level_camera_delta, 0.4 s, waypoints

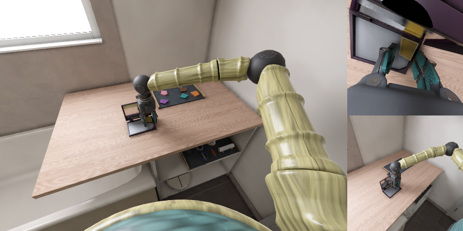R -137 571 558, 1 100 0, 90 0 43, 49. Camera 601, 0 69 72, 100 0 0

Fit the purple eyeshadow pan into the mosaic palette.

R502479500500500500500
